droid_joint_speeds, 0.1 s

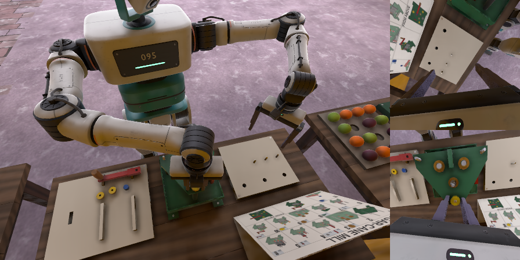R joints 96 1 -93 61 -83 90 81, 522 28 206, -1 0 -100, 35 94 0, 36. L joints 113 69 -113 106 97 -86 -23, 426 371 189, 0 0 -100, -85 -53 0, 128. Torso joints 386. Base. Camera 688 -46 760, -54 22 -81, 35 94 2

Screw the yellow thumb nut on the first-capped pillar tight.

[-0.02, -0.02, 0.04, 0.01, -0.08, 0.02, -2.05, 0.72, 0.00, 0.00, 0.00, 0.00, 0.00, 0.00, -0.01, 0.00, 0.000, 0.000, 0.000, 0.00]
